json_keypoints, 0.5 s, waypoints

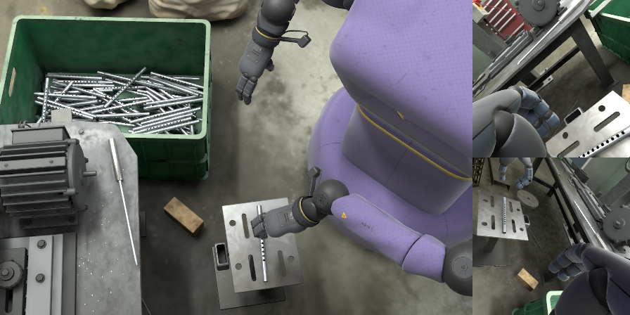R 275 -369 481, -8 0 -100, 100 0 -8, 83, tips 17 -11 104, 26 92 107, 7 92 107. L 521 -128 423, 1 1 -100, -78 63 0, 36, tips 17 -15 106, 26 -67 107, 7 -67 107. Camera 924 53 1730, -34 -25 -91, -62 78 2
{"right": {"points": [285.5, -369.0, 601.0, 224.3, -368.8, 485.7, 326.5, -368.6, 477.1], "thumb": [16.7, -10.8, 104.2], "index": [26.3, 91.8, 106.6], "middle": [7.2, 91.8, 106.6]}, "left": {"points": [519.6, -128.9, 543.0, 498.8, -109.8, 423.0, 542.7, -145.4, 423.0], "thumb": [16.8, -15.0, 105.7], "index": [26.3, -67.0, 106.6], "middle": [7.2, -67.0, 106.6]}}

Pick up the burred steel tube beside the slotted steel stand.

{"right": {"points": [284.6, -368.8, 601.0, 224.1, -368.8, 485.4, 326.4, -368.6, 477.4]}, "left": {"points": [529.5, -149.0, 489.6, 510.0, -126.4, 369.6, 550.6, -170.1, 369.6], "thumb": [16.9, -12.3, 105.2], "index": [26.3, -67.9, 106.9], "middle": [7.2, -67.9, 106.9]}}
